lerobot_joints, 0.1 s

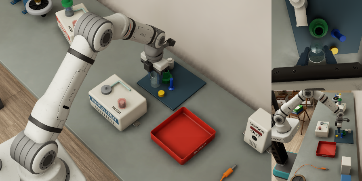R joints -17 47 88 0 44 9, 641 175 871, 0 0 -100, 15 -99 0, 38. Torso joints 518. Base. Camera -69 -832 2229, 34 56 -76, 82 -57 -5
{"j1.pos": -16.9, "j2.pos": 47.1, "j3.pos": 88.4, "j4.pos": -0.4, "j5.pos": 44.3, "j6.pos": 8.6, "grip.pos": 35, "t1.pos": 517.8, "forward.pos": 0.0, "left.pos": 0.0, "turn_left.pos": 0.0}

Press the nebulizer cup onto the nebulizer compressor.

{"j1.pos": -17.6, "j2.pos": 42.2, "j3.pos": 91.2, "j4.pos": -0.4, "j5.pos": 46.4, "j6.pos": 9.3, "grip.pos": 1, "t1.pos": 517.9, "forward.pos": 0.0, "left.pos": 0.0, "turn_left.pos": 0.0}
